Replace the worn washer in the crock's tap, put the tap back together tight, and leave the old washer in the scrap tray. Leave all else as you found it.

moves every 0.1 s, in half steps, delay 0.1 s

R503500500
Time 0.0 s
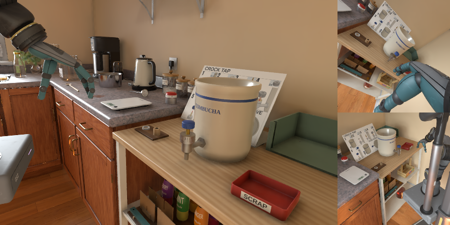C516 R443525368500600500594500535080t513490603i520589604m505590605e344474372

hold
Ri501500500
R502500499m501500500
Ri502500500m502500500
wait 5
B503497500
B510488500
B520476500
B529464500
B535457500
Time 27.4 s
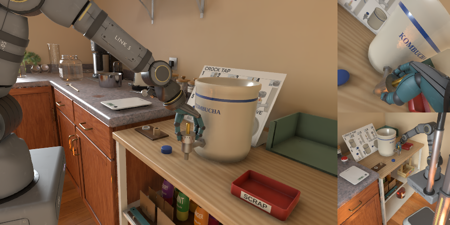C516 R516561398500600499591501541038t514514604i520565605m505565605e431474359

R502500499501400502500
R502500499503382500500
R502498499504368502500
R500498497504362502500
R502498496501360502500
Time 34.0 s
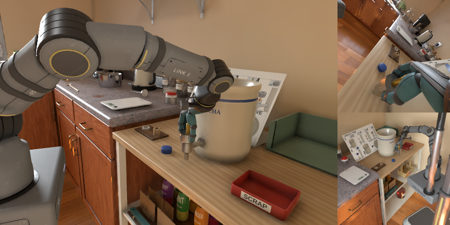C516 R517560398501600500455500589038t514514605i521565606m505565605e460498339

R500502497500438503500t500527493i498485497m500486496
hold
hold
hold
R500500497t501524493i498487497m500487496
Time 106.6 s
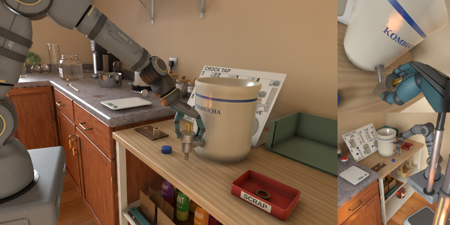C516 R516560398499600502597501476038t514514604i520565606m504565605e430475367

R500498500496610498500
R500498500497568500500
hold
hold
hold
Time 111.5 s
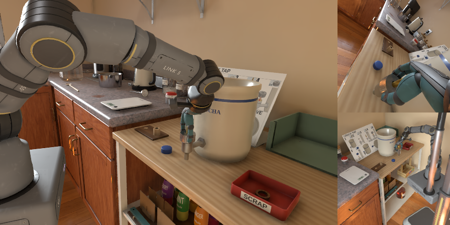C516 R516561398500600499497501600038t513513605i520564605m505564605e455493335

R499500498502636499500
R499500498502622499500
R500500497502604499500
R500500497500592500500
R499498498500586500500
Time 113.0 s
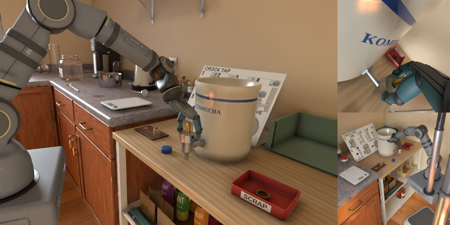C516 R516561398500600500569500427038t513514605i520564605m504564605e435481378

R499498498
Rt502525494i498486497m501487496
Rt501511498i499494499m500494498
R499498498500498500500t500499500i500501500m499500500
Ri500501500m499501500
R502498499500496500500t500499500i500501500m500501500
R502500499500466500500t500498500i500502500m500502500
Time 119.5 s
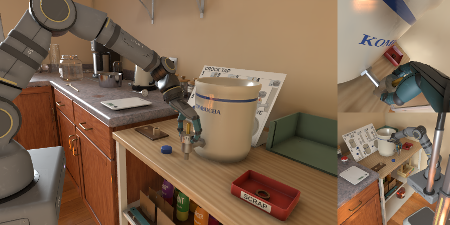C516 R516561398500600500567500426041t514512605i520565606m505565606e435481380

R500500500500452500500t500499500i500502500m500502500
R500500500500410500500t500498500i500503500m500503500
R499498498500378500500t499495500i500505500m500505500
R499498498500368500500t499497500i500503500m500503500
R499498498500380500500t499499500i500501500m500501500
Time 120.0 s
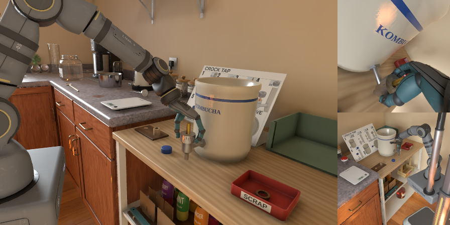C516 R516561398500600500595500468049t514508605i520570606m505570606e431477373

R500500497500396500500t499501500
R503498498500408500500
R503500498500412500500
R503498498500414500500
R503498500503414500500
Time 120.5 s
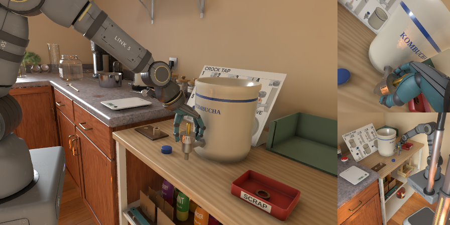C516 R516562398500600498591501541049t513508605i520570606m505570606e431474360

R501496502503404500500e560536400
R501496502504386502500
R503494500504372502500
R504494499504364502500
R502496499501362502500
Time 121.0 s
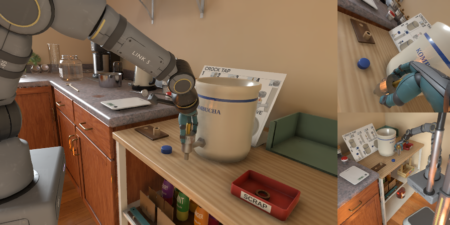C516 R516561398500600499536501593049t513508605i520570606m505570606e444482340

R502500499501360502500
R502502499501362502500
R502502499501362502500
R499502498498392501500
R497502500498434501500
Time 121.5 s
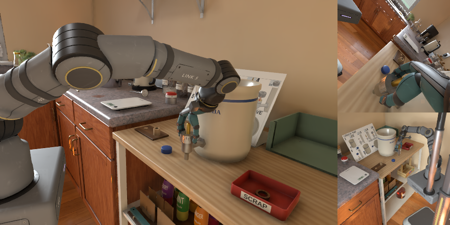C516 R517561398501600501440500580049t513508605i520570606m505570606e464503341

hold
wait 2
Rm500499500
Rt500505500i500495500m500495500
R502498499500502500500
Ri500495500m500495500
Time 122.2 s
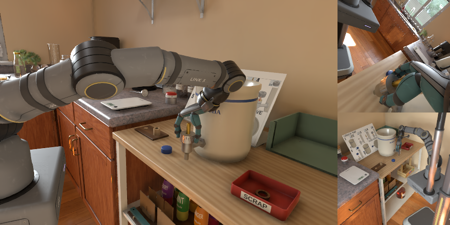C516 R516561398500600500426500567047t513509605i520569606m505569606e468509348

Rt500499500i500499500
R500498500500502500500t500509499i500495500m500495499
R500498500500510500500t501520496i499490498m500490497
R502498499500548500500t502528493i499486497m500486495
R500498500500590500500t502526493
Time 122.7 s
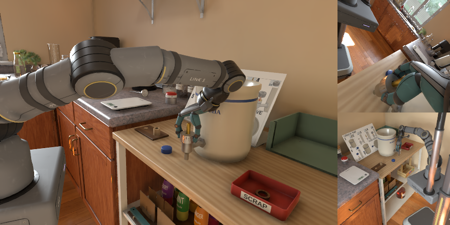C516 R516561398500600500428500570039t513513604i520565605m505565605e468509348

R499498498500622500500t502527493i498485497m500485496
R499498498502634499500
R499498498502638499500
R499498498502640499500
R499498498500640500500t504528492
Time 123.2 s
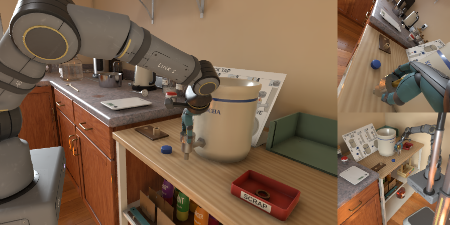C516 R516561398500600500508500600038t512513605i520564605m506564605e454492336

R499500498500636500500
R499500498500620500500
R499500498502602499500
R499500498502588499500
R500498500500584500500
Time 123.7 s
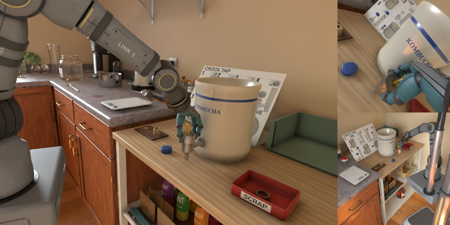C516 R516561398500600500583500556038t513514604i520565605m506565605e436476350

R498498501500584500500
R498498501498586501500
R500498500497596500500
R500498500497612500500
R502498499496628498500
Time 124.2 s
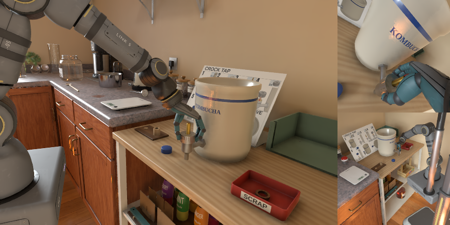C516 R516561398499600501600502495038t513514604i520565605m506565606e429474366

R502496499496636498500
R501496502496614498500
R501496502496572498500
hold
hold
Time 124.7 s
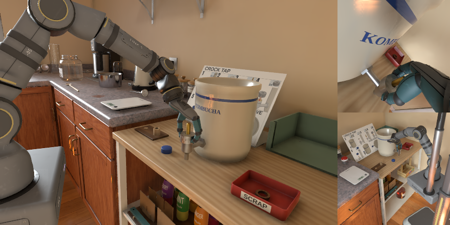C516 R516561398500600500568500426038t513513604i520565605m506564606e434481380

R502496499500500500500
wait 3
R502498499t502514498i499492499m499493498
R502498499500498500500t500501500i500499500m500499500
Rt500499500i500501500m500501500
R500500500500490500500t500499500i500502500m501502500
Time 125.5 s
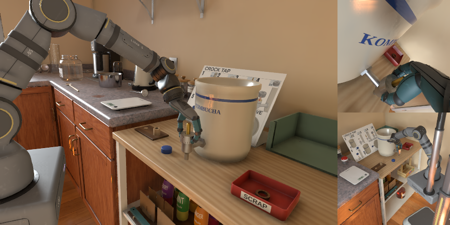C516 R516561398500600500567500426040t513512605i520565605m505565606e434482381

R500500500500452500500t500499500i500502500m500502500
R500500500500410500500t500498500i500503500m500503500
R499500498500378500500t500496500i500504500m500505500
R498500497500368500500t500497500i500502500
R499500498500380500500t500499500m500501500
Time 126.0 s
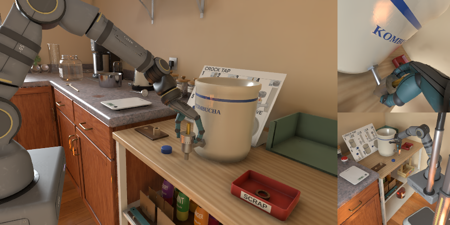C516 R516561398500600500591500459047t513509605i520569605m505569606e430477374

R500500497500396500500
R503498498500408500500t500501500
R503498498500414500500
R503498498500414500500
R502498499503414500500
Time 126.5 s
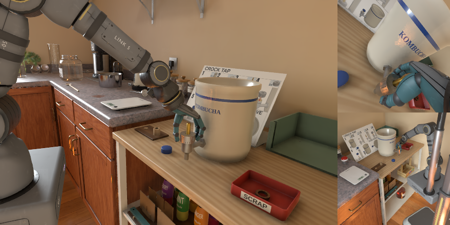C516 R516562398500600499594501535049t513508605i520570605m505570606e431474360

R503498500504402502500
R501496502504386502500e576552398
R502494503504372502500
R503494500504364502500
R502496499502362503500
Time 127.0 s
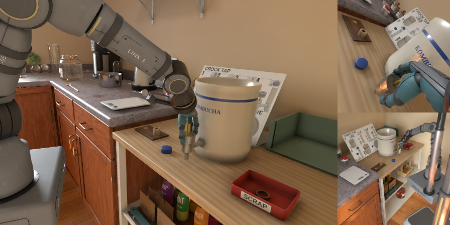C516 R516561398501600498545501590049t513508605i520570605m505570606e444481341

R500500497501362502500
R500502497501362502500
R502502499500364500500
R500502500498392501500
R499502498498434501500
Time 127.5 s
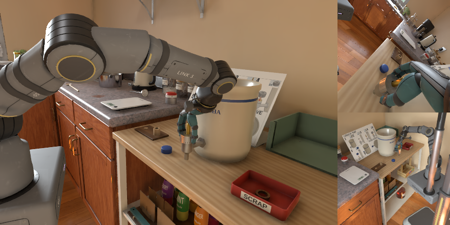C516 R517561398501600500448500585049t513508605i520570605m505570606e464502342

R497500500
hold
hold
hold
hold
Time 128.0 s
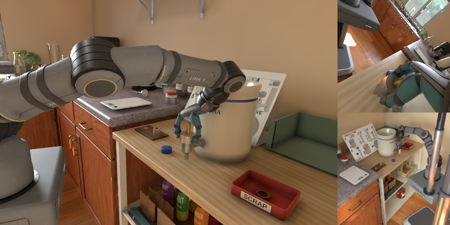C516 R516561398500600500425500567049t513508605i520570605m505570606e468509349

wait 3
Rt500503500i500497500m500496500
R500498500500502500500t500505500i500495500m500494500
Ri500495500
Rt500504500i500495500m500494499
R500500500500502500500t500505500i500498500m500496499
R500500500500510500500t501515498i499493499m500492498
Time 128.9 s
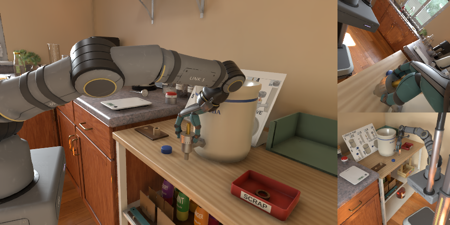C516 R516561398500600500426500567042t513511605i520566606m505566606e468508349

R502500499500548500500t502526494i499488498m500488496
R500498500500590500500t502527493i499487498m500487496
R500498500502622499500t503528492i498485497m499485495
R499498498502634499500
R500498500502638499500
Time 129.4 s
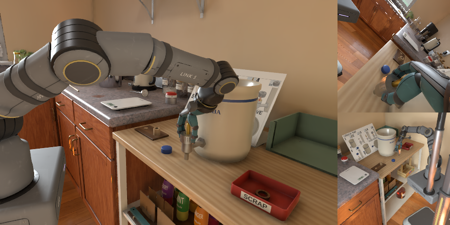C516 R516561398500600499459501591038t513513605i521564605m506564605e462500340

R500498500500638500500t503528492
R500498500500638500500
R499500498500634500500
R499500498502620499500
R499500498502602499500
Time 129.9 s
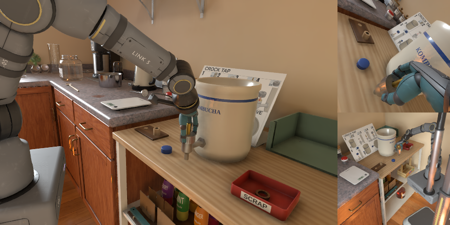C516 R516561398499600499555501584038t512514604i520564605m505564605e442480343

R499498498502590499500
R500498500500584500500
R498498501499582498500
R498498501497582500500
R500498500497590500500
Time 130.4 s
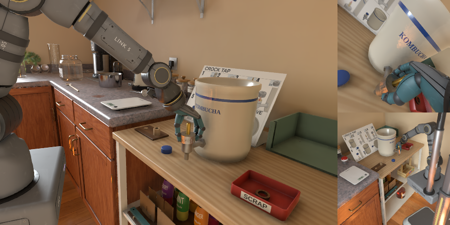C516 R516562398499600501596500529038t513514604i520565605m504565605e431474361

R500498500497608500500
R502496499496626498500
R502496499496636498500e532542579
R500496500496618498500
R500496500497576500500
